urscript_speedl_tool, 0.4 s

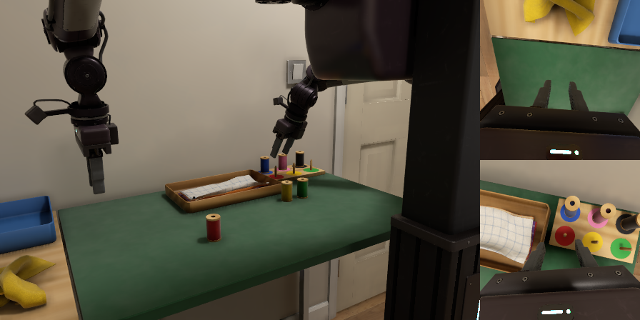R 127 276 1213, -32 90 30, 69 0 73, 54. L -282 210 691, -5 99 9, -49 -10 87, 32. Base. Camera 1164, -1 24 97, 100 2 0

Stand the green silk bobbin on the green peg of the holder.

speedl(in_tool([-0.091, -0.048, -0.045, 0.29, 0.03, -0.58]), a=5) # right
rq_move(129) # right
speedl(in_tool([0.000, 0.000, 0.000, 0.00, 0.00, 0.00]), a=5) # left
rq_move(181) # left
set_base([0.000, 0.000, 0.000])
